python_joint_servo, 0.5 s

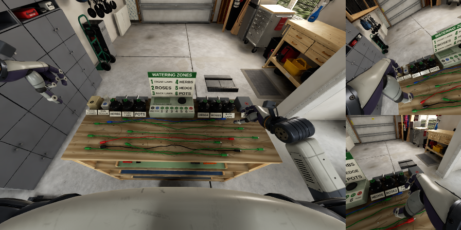R joints -17 46 16 132 38 -64 71, 468 -334 1057, 36 50 -78, 81 -59 0, 42, tips 15 4 124, 16 79 112, 6 44 74, -10 40 67, -21 39 60. L joints -17 83 46 128 82 -83 45, 431 381 1253, 7 -17 -98, -99 -16 -4, 42, tips 15 -4 124, 16 -79 112, 6 -43 74, -10 -40 66, -21 -39 60. Torso joints 819. Base. Head 0 53. Camera 124 0 1522, 60 0 -80, 0 -100 0
right.servo_j([-0.298, 0.795, 0.287, 2.303, 0.661, -1.109, 1.236])
right.gripper.move(0.042)
right.move_thumb(0.015, 0.004, 0.124)
right.move_index(0.016, 0.079, 0.112)
right.move_middle(0.006, 0.044, 0.074)
right.move_ring(-0.010, 0.040, 0.067)
right.move_little(-0.021, 0.039, 0.060)
left.servo_j([-0.294, 1.441, 0.806, 2.226, 1.427, -1.440, 0.788])
left.gripper.move(0.042)
left.move_thumb(0.015, -0.004, 0.124)
left.move_index(0.016, -0.079, 0.112)
left.move_middle(0.006, -0.043, 0.074)
left.move_ring(-0.010, -0.040, 0.066)
left.move_little(-0.021, -0.039, 0.060)
torso.move(0.819)
base.move(0.000, 0.000, 0.000)
head.move(-0.001, 0.926)

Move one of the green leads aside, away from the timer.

right.servo_j([-0.299, 0.794, 0.287, 2.303, 0.660, -1.107, 1.235])
right.gripper.move(0.016)
right.move_thumb(0.017, 0.025, 0.106)
right.move_index(0.017, 0.066, 0.108)
right.move_middle(0.006, 0.043, 0.075)
right.move_little(-0.021, 0.039, 0.061)
left.servo_j([-0.435, 1.338, 0.609, 2.324, 1.119, -1.145, 1.163])
left.gripper.move(0.016)
left.move_thumb(0.017, -0.025, 0.107)
left.move_index(0.017, -0.066, 0.108)
left.move_middle(0.006, -0.043, 0.075)
